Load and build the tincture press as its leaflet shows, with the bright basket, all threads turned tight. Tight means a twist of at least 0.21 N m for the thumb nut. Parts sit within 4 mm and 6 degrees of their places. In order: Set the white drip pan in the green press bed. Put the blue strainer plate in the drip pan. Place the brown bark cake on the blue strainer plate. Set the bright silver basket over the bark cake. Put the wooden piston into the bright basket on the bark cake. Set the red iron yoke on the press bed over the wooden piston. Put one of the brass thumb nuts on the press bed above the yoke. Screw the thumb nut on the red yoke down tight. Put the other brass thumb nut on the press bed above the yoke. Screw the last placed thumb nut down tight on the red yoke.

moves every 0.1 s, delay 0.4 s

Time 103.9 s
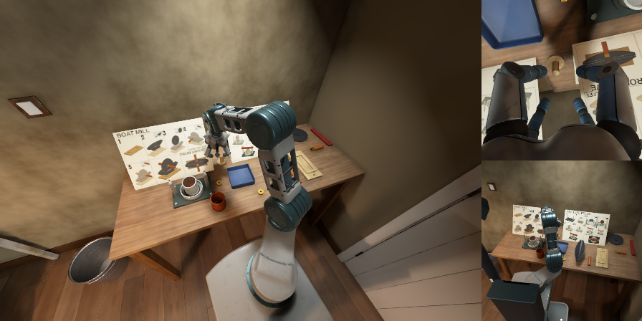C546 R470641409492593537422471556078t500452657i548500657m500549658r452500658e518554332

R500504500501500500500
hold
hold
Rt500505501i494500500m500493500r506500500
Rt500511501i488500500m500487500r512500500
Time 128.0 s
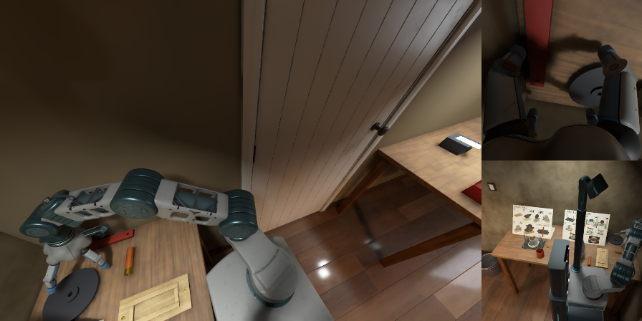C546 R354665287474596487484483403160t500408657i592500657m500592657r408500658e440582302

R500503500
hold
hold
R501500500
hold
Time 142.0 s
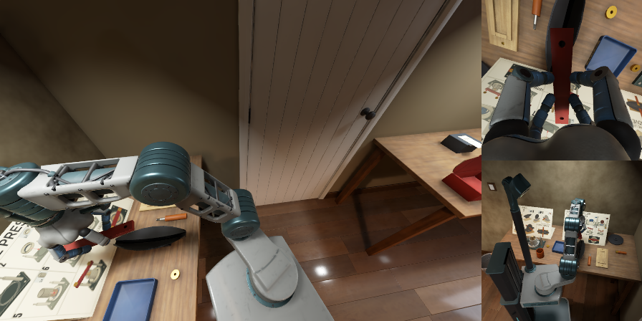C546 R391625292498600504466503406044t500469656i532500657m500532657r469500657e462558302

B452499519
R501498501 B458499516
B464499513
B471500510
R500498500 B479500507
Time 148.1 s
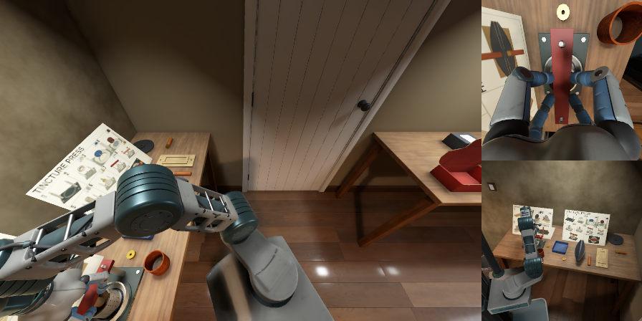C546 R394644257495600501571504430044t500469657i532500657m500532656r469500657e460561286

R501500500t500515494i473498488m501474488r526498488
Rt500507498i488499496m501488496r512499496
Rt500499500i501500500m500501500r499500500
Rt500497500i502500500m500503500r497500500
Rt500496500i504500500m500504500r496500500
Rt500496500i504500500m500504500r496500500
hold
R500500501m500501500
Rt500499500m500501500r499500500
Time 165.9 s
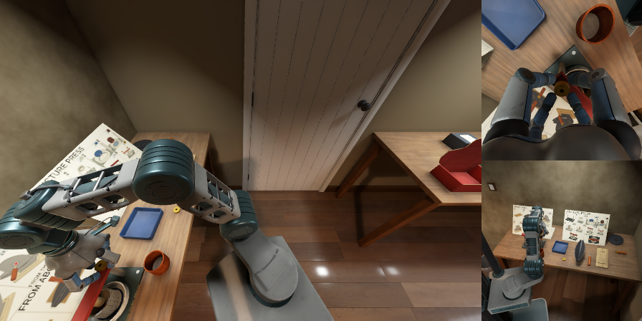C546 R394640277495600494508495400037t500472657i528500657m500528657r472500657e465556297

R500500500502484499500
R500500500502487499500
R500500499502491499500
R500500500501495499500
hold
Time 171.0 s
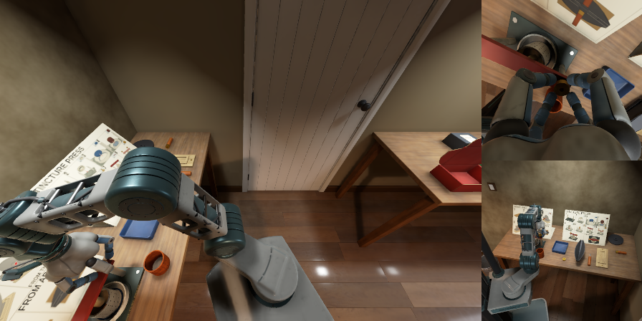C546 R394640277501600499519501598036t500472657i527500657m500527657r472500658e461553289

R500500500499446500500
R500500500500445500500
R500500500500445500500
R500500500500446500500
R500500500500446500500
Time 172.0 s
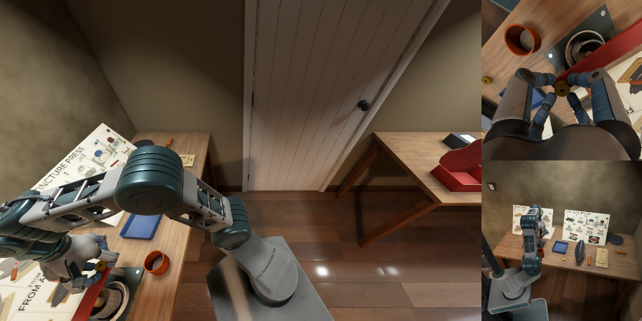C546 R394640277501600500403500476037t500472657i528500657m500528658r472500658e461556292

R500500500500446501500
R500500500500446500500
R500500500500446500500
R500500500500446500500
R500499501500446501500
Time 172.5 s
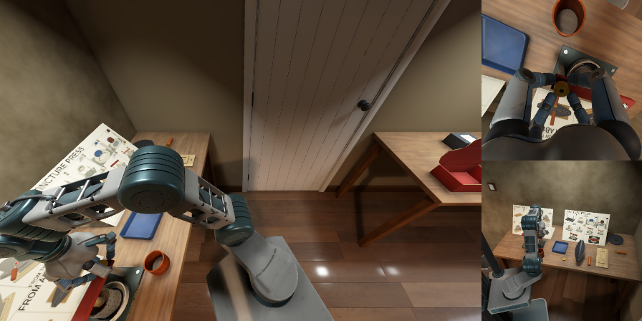C546 R394640277500600499468499405037t500472657i528500657m500528658r472500658e461557294

R500500500499446501500
R500500499499446500500
R500500500500450500500
R500500500500468501500
R501500500500488501500
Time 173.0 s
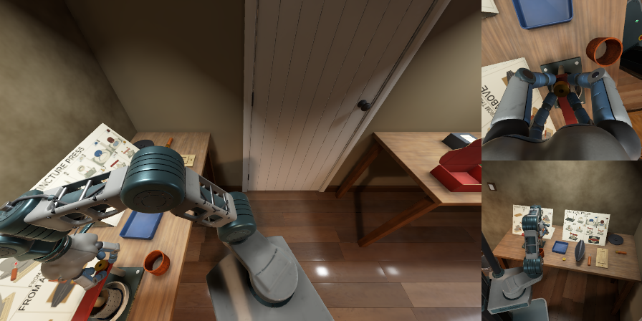C546 R394640277500600500562499422037t500472657i528500657m500528658r472500658e461558294

R501500501500498500500
hold
Rt500504501i496500501m500495500r506500500
R500499500500502500500
Rt500505500i495500500m500495500r506500500
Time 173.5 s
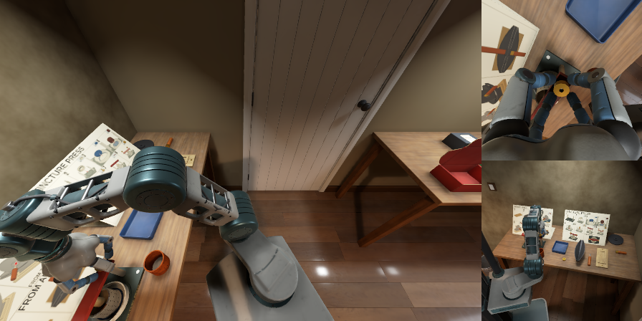C546 R394640276500600499598500479037t500472657i528500657m500528658r472500658e462558295

R500500500500503500500t500506500i494500500m500495500r506500500
R500500500500507500500t500501500i494500500m500495500r501500500
R500500500500524500500t500502499i498500499m500499499r503500499e500503502
R500500500500542500500t500509495i488500493m500488494r514500493
R500501500500552500500t500516492i478500487m500479488r524500487
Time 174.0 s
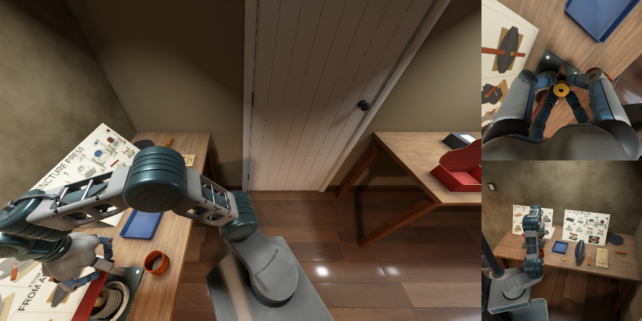C546 R394640277500600499597499478028t500476658i524500658m500523658r477500658e462558295

R500500500500554499500t500521489i471500482m500471482r532500481
R501499500500555499500t500519490
R501499500501555499500m500472483r530500482
R501499501501554500500
R501499501500554500500
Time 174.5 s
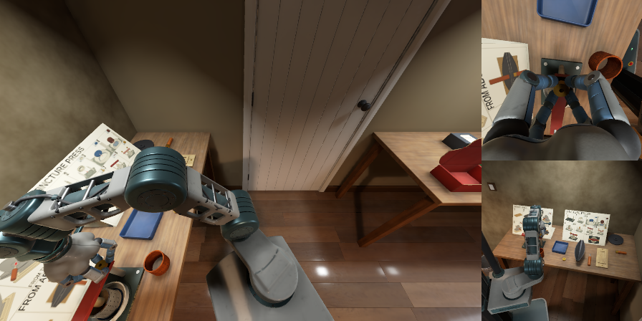C546 R394640276500600499572499431023t500478657i521500657m500521657r479500658e462559295

R501499501500554499500
R501499501500554499500
R501499501500555499500
R501499501500555499500
R501499500500554499500
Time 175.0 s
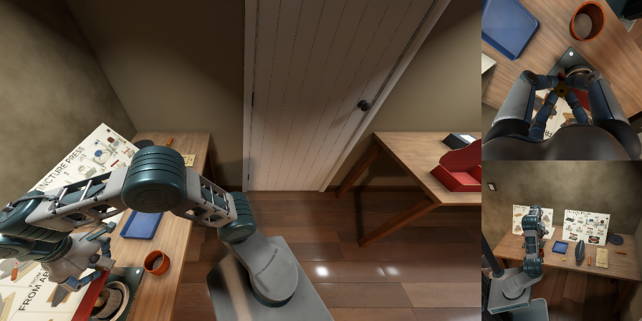C546 R394641277500600499481499402022t500479657i520500657m500520657r479500657e462557294

R501499500500554500500
R501498501500554500500
R501498501500554499500
R501499500500554499500
R501498500500555499500
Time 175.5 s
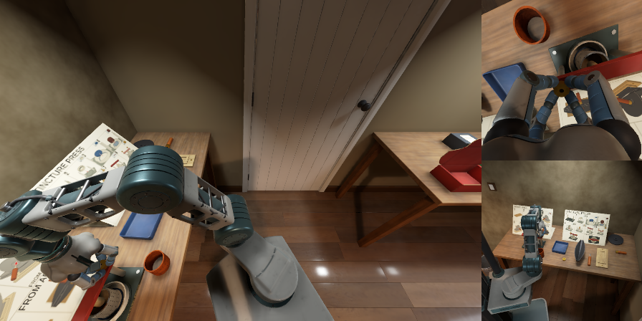C546 R394641277500600499407500463022t500479657i520500657m500520657r479500657e461556293

R502498500500555500500
R501498500500554500500
R501498500500554500500
R501498500500554499500e500500500
R501498500500554500500
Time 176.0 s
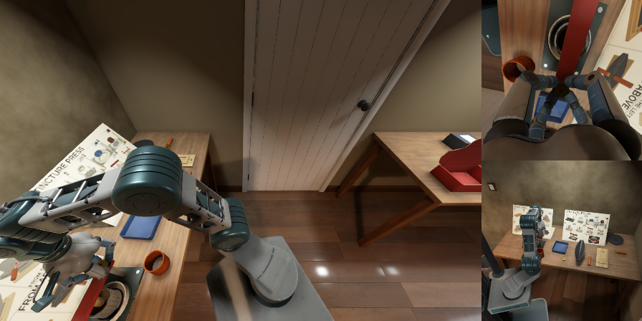C546 R394641277501600499419501559022t500479657i521500657m500520657r480500657e461555291

R501498500500554500500
R501498500500554500500
R501498500500554500500
R501498500500555500500
R501498500501551500500
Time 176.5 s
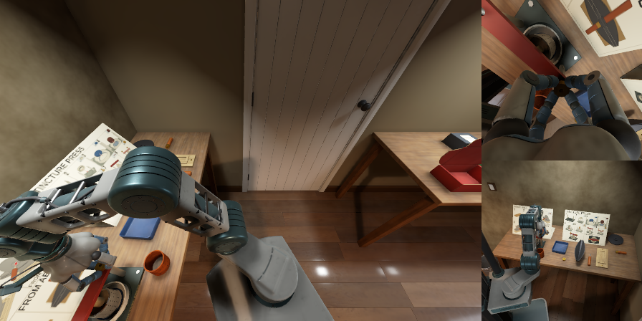C546 R394641276501600499505501600022t500479657i521500657m500520657r480500657e461554290

R501498500501532500500
R501498500500512500500
Rt500516492i475500486m499475486r527500484
Rt500513494i480500490m499480490r522500488
Rt500510496i485500493m499485493r517500492
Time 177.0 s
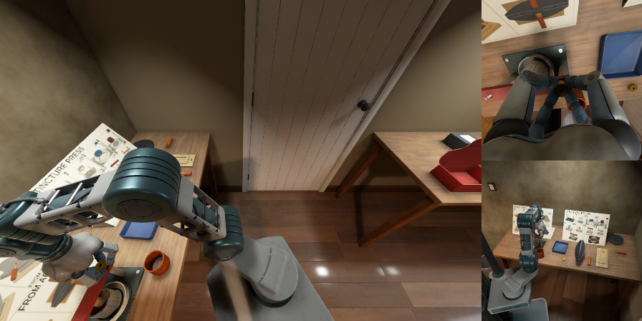C546 R394641277500600499586500551022t500479657i520500657m500520657r479500657e462553287

R501498500500499500500t500503499i495500498m500495498r506500498
R501498500500494500500t500499500i501500500m500501500r499500500
R501499500500476500500t500497500i503500500m500503500r497500500
R500499500500457500500t500496499i504500499m500504499r496500499
R500500500500447500500
R500500500500446500500t500499500r496500500
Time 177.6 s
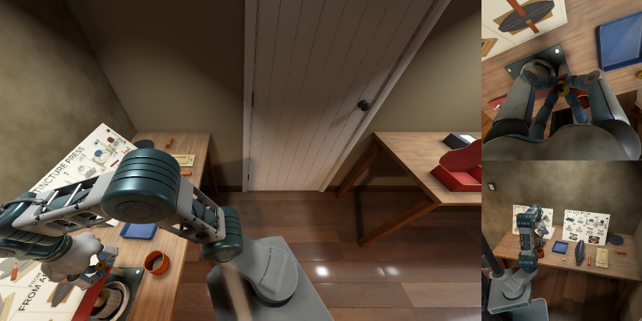C546 R394641277500600499591500542024t500478657i521500657m500521657r479500658e462553287

R500500500499446500500t500499500m500502500
R500500500499446500500t500499501i501500501m500502501
R500500500499445500500i501500501
R501500500500445501500
R500499500500446501500i501500500
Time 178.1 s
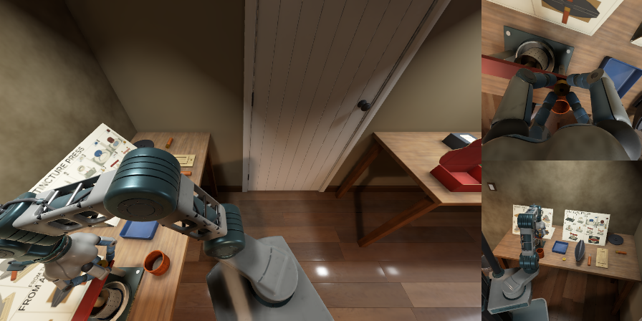C546 R394640277501600500540500592032t500474657i526500657m500525656r474500657e461553289

R500499500500446500500m500501500
R500500500500446500500
R500501500499446500500
R500500500499446500500
R500500500500445500500
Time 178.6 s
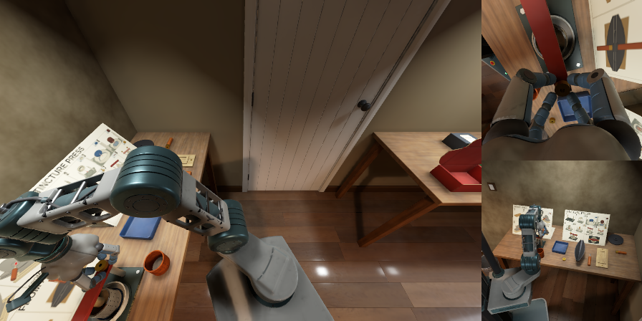C546 R394640276500600500444500583035t500473658i527500657m500527657r473500658e461554291

R500499500500445500500
R500499500500446500500
R500500501500446500500
R501500500499446501500
R501500500499446501500
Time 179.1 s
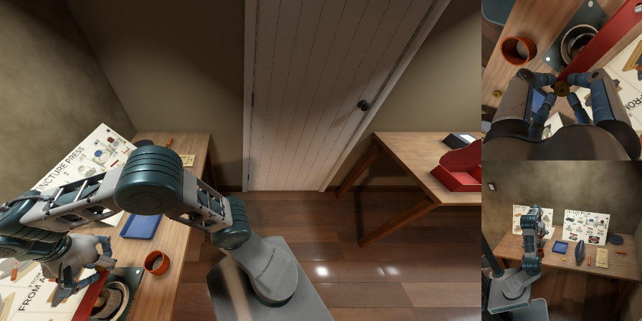C546 R394640276501600499400500497036t500473658i528500657m500528657r473500658e461555292

R500500500500445500500
R500500500500445500500
R500500500500446500500
R500500500500446501500
R500500500500446501500
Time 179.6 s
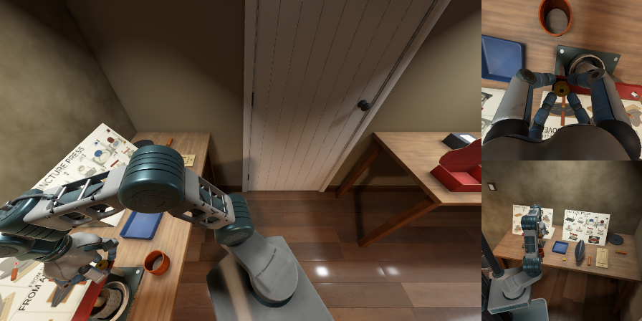C546 R394640276500600499449499414036t500473658i528500657m500528657r473500658e462556294

R500500500500446501500
R500499500500446500500
R500500500500446500500
R500500500500449500500
R501500500499467500500
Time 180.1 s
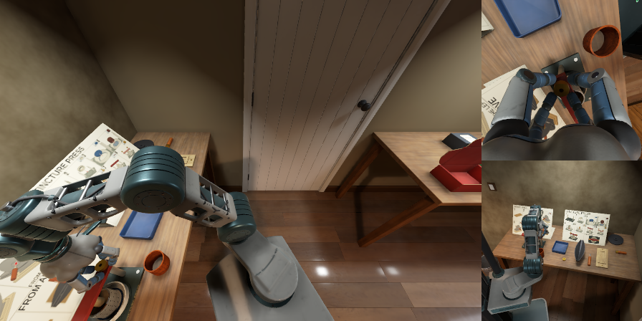C546 R394640277500600499545499411036t500473658i528500657m500528657r473500658e461557294

hold
hold
hold
R500499500t500506500i495500500m500496500r505500500
R500499500500502500500
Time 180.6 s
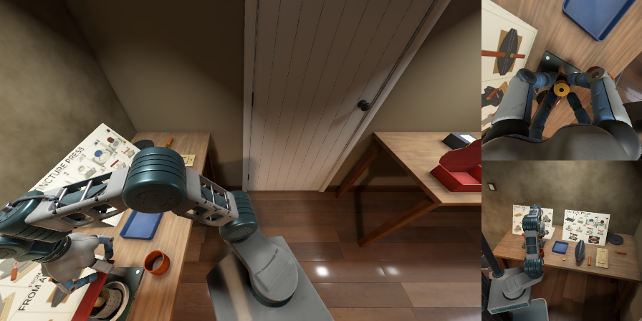C546 R394640276501600499597499477036t500473658i528500657m500528657r473500658e461558295

R500500500500503500500t500506500m500496500r506500500
R500500500500507500500t500501500i495500500m500495500r506500500
R501500500501524500500i495500500r506500500e501503501
R501500500501543500500i500500499m500495500r500500499
R501500500500552500500t500506498i494500497m500495498r507500497
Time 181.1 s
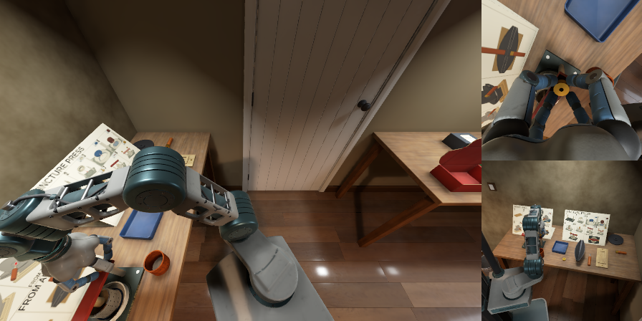C546 R394640276501600499597499477029t500477658i524500657m500525657r476500658e461558295

R500501500500554500500t500514493i483500491m500485492r519500490
R500500501500554500500t500521489i473500485m500475485r529500483
R501500500500554499500t500521488i471500483m500473483r531500481
R501499500500555499500t500520489
R501499500500555499500
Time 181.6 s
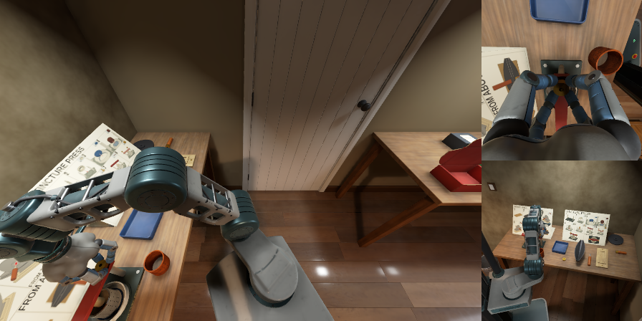C546 R394640276500600499565499424024t500478658i522500657m500521658r479500658e462559295

R501499500500554500500
R501499500501554500500
R501499500500554499500
R501499500500554499500
R501499500500554499500
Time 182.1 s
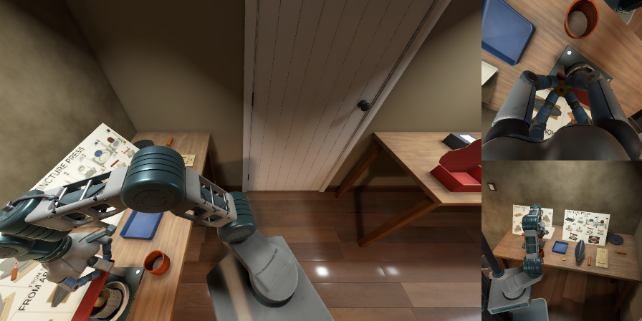C546 R394640276500600499470499405022t500479657i520500657m500520657r480500657e461557294

R502499500500554499500
R502499500500554500500
R502499500500555500500
R501499500500555499500
R501499500500554499500
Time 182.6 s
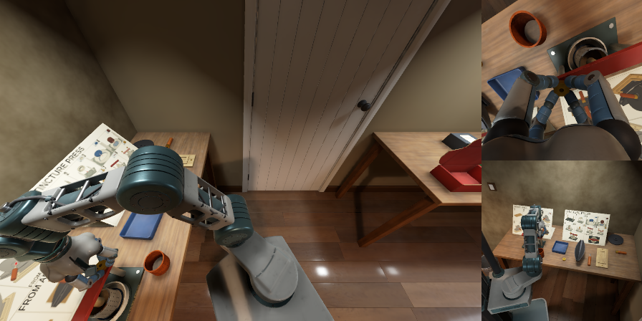C546 R394641277500600499404500473022t500479657i520500657m500520657r480500657e461556293

R501499500500554500500
R502499499500554500500
R501499499500554499500
R501499499500554499500
R501498499500554500500
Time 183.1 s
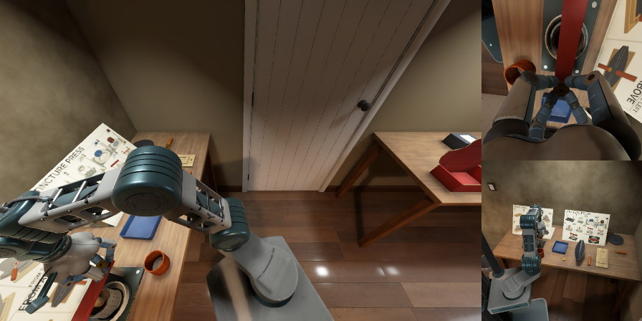C546 R394641277500600500426501567022t500479657i520500657m500520657r480500657e461555291

R501498499500554500500
R501499499500554500500e501499499
R501498499500554500500
R501498499500554500500
R501498499500551500500
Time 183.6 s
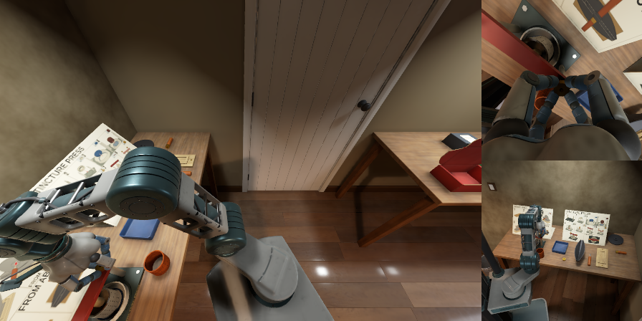C546 R394641277500600499516501599022t500479657i521500657m500520657r480500657e461554289

R501498500500532500500
hold
R500498500500502500500
hold
hold
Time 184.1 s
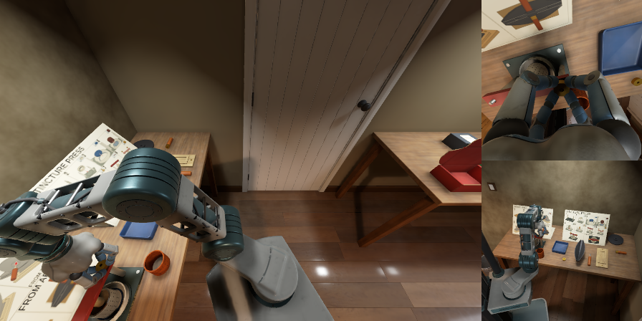C546 R394641277500600499589500545022t500479657i521500657m500520657r480500657e462553288

Rt500519490i472499484m499473483r531499481
hold
R501497500
hold
Ri472499484m499473483r531499481
Ri472499484m499473483r531499481
Ri472499484m499473483r531499481
Ri472499484m499473483r531499481
R501497500500499500500t500510496i485499493m499486493r516499492
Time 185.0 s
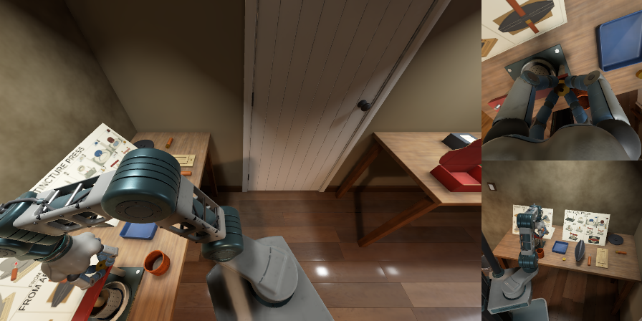C546 R394641277500600499591500541022t500479657i521500657m500520657r480500657e462553287

R501497500500498500500t500501500i500500499m500500499r501500500
R501497500500486500500t500498500i502500500m500502500r498500500
R501497500500466500500t500496500i504500500m500504500r496500500
R500498500500451500500t500496499i504500500m500504500r496500499
R500500500500446500500
R500501500500446500500i501500500r497500500
R500500500499446500500i501500500m500502500
R500500500499445500500
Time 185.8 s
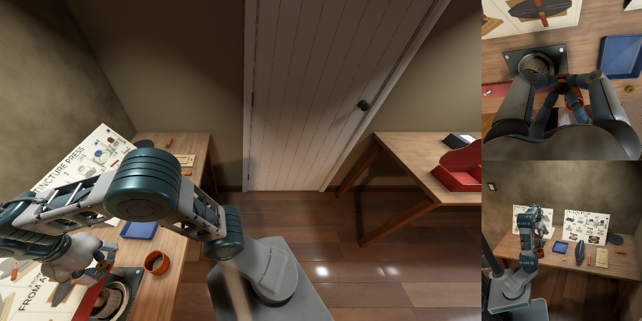C546 R394640277500600500573500569029t500475658i524500657m500523657r477500658e462553288

R501500501499445500500r499500500
R501500501500446501500
R500500500500446501500m500501501
R500500500500446500500t500499501
R500500500500445500500
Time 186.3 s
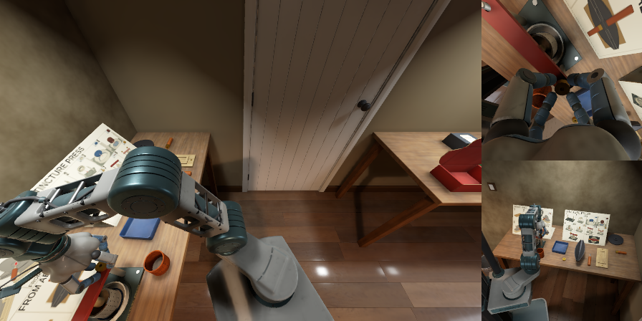C546 R394640276501600499480501598034t500473657i527500657m500526657r473500658e461554290

R500500500499445500500
R500499500499446500500
R500500500500446500500
R500500500500446501500
R500500500500446500500
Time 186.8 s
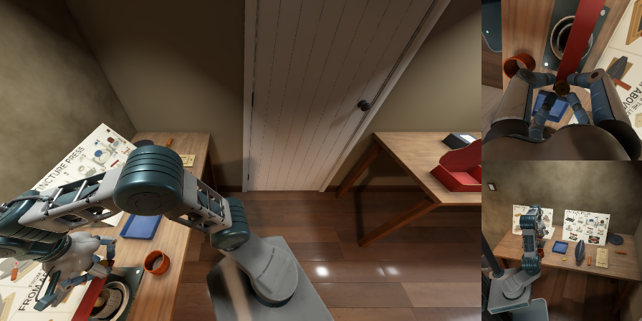C546 R394640276500600500407500536036t500472658i527500657m500528658r473500658e462555292

R500500500500446500500
R500500500500446500500
R501499500500445500500
R501499500500445501500
R500500500499446501500
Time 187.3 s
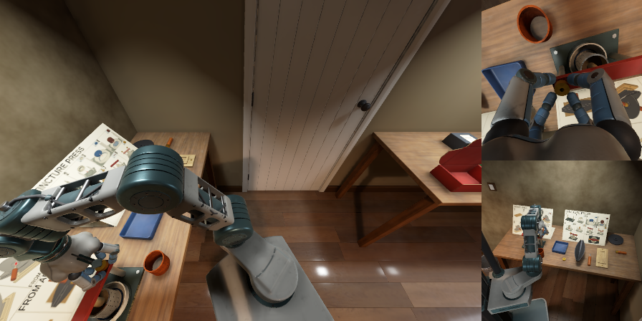C546 R394640276501600499419500441037t500472658i527500657m500528658r473500658e461556293

R500500500499446500500
R500500500500446500500
R500500500500446501500
R500500500500445501500
R500500500500445500500
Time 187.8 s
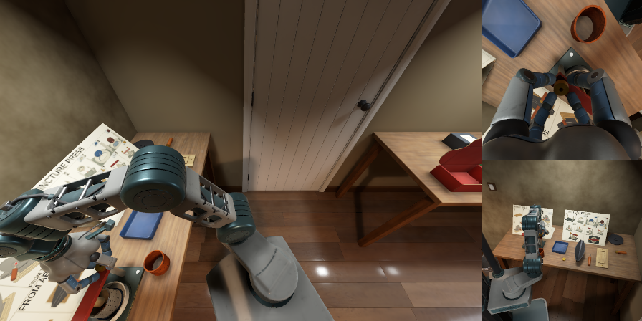C546 R394640276500600499506499400037t500472658i527500657m500528658r473500658e462557294

R500500500500446500500
R500500500500458500500
R501499500500479500500
hold
R500500500
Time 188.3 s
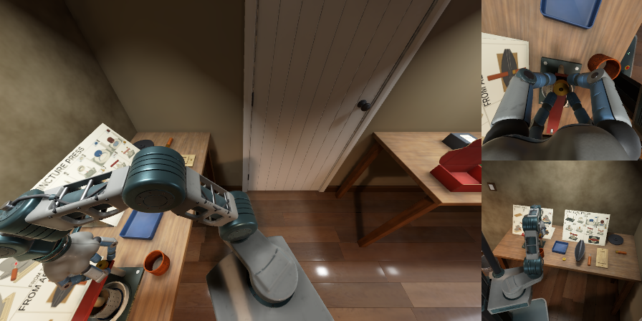C546 R394640276501600499588499452037t500472658i527500657m500528658r473500658e461558295

hold
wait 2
R500501500e501503502
hold
hold
R500500500
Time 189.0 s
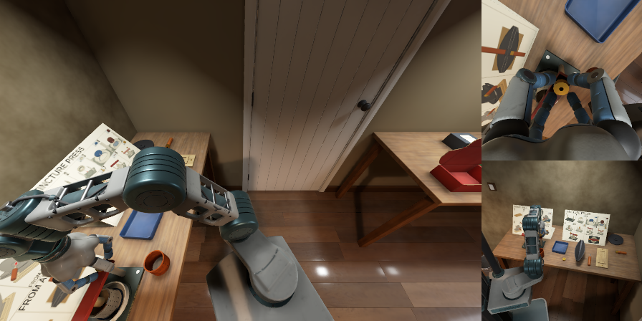C546 R394640276501600500598499478037t500472658i527500657m500528658r473500658e461558295

hold
Rt500506500i496500500m500494500r505500500
R500500500500501500500
R500500500500502501500t500506499i496500500m500494499r505500500
R500500500500502500500t500504499i495500500m500494499r505500500
R501500500500506500500t500501500m500497500r505500500
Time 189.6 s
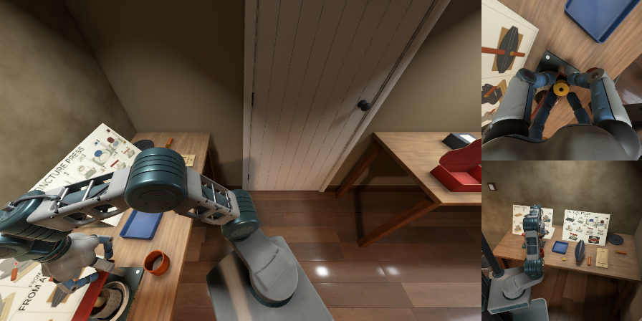C546 R394640277501600500598499478036t500472658i527500657m500527658r473500658e461559295

R501500500500524500500i498500500m500499500r500500499
R501500500500543500500t500508496i490500495m500489494r511500494
R500500500500552499500t500516492i479500489m500478488r522500488
R500500500500554499500t500521488i471500482m500471482r530500482
R500499500500554500500t500520489i472500483
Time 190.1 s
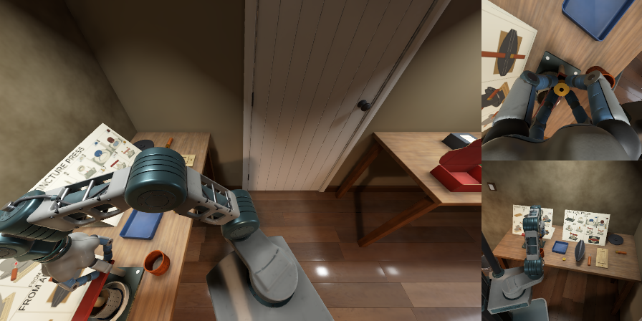C546 R394640276500600500595500469025t500477658i522500658m500522658r478500658e462559295

R501499500501555500500m500472483
R501499500501555500500t500519490i473500484
R501499500500554499500
R501499500500554499500
R501499501500554499500
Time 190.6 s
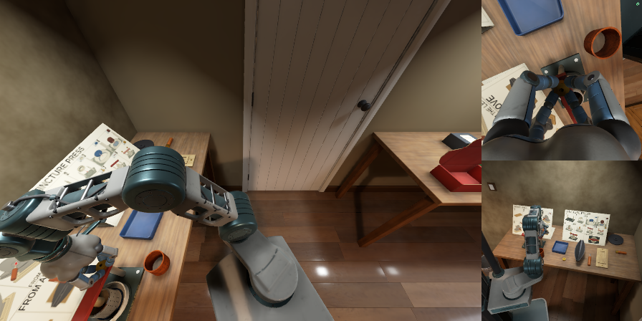C546 R394640276500600499530499405021t500479657i520500657m500520657r480500657e461558295

R501499500500554500500
R501499500500554500500
R501498500501555499500
R501498500500555499500
R501499500500554500500
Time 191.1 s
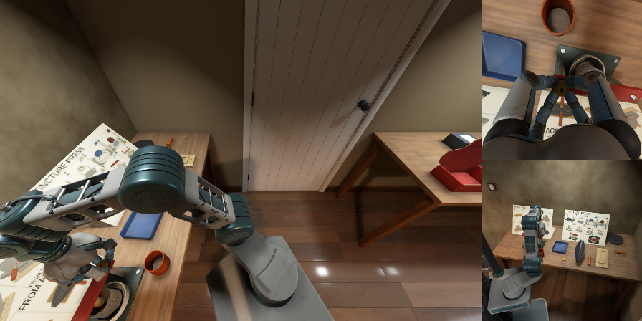C546 R394641276500600499436500423021t500479657i520500657m500520657r480500657e461557294

R501498500500554500500e500500500
R501498500500554499500
R501498500500554499500
R501498500500554500500
R502498500500554500500
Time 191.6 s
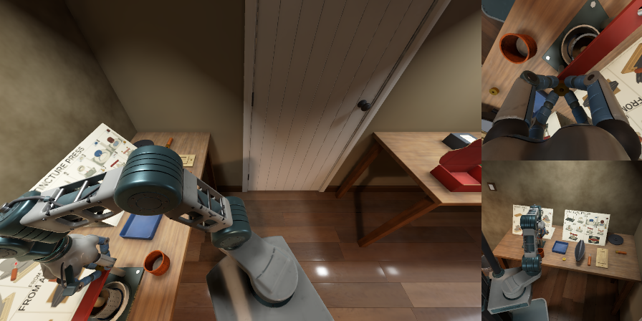C546 R394641276500600500401500513021t500479657i520500657m500520657r480500657e461555292

R502498500500555500500
R501498500500555499500
R501498500500554499500
R501498500500554500500
R501498499500554500500
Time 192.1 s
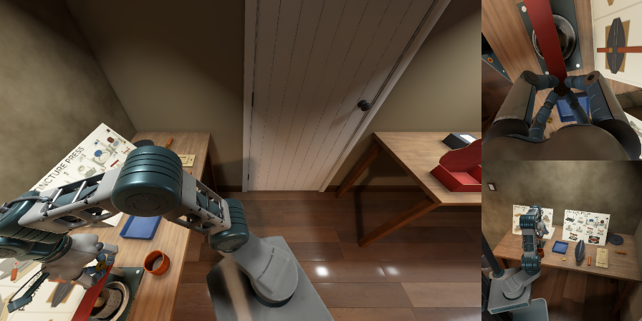C546 R394641277500600499457501590021t500479657i520500657m500520657r480500657e462555291

R501498499500554500500
R501498499500554500500
R501498500500551500500
R501498500500532500500
R501498500500512500500
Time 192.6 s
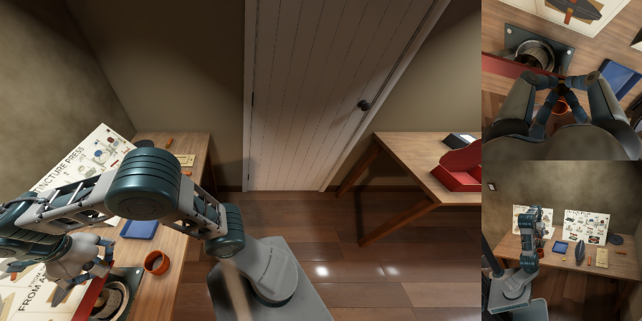C546 R394641277501600499553500585021t500479657i520500657m500520657r480500657e461553289

Rt500517492i476499486m500475486r525499487
Rt500515493i478499488m500478488r522499488
Rt500512495i483499491m500483491r517499491
R501498499500499500500t500504498i494500497m500494497r506500497
R501498499500494500500t500499500i501500500m500501500r499500500
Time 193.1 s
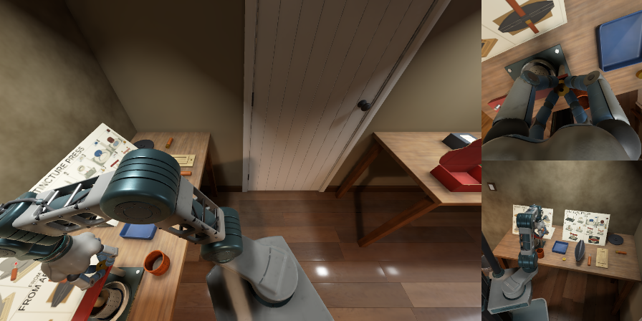C546 R394641277500600499591500541022t500479657i520500657m500520657r479500657e462553287

R500498500500476500500t500497500i503500500m500503500r497500500e499502505
R500499500500457500500t500496500i504500500m500504500r496500500
R500500500500447500500t500497499
R500500500500445500500
R500500500499446500500m500502500r498500500
R501500501499446500500t500499501i501500500m500502500
R500500500499445501500m500502500
